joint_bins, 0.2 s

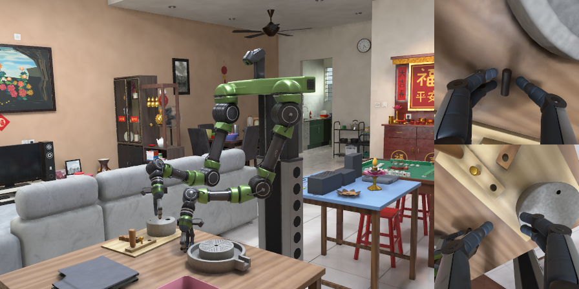R joints 2 16 97 -144 94 -58, 582 -173 941, 0 0 -100, -42 -91 0, 45, tips 0 -32 146, 12 30 147, -12 30 147. L joints -30 15 77 -37 -76 -112, 555 18 817, 0 0 -100, 83 55 0, 30, tips 0 24 146, 12 -23 147, -12 -23 147. Torso joints 673. Base. Camera 1550 1457 1502, -63 -76 -12, -77 64 -3

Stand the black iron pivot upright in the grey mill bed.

128 128 128 128 128 128 91 128 128 128 128 128 128 128 128 128 128 128 128 128 128 128 46 128 124 128 128 133 128 128 133 128 128 128 128 128
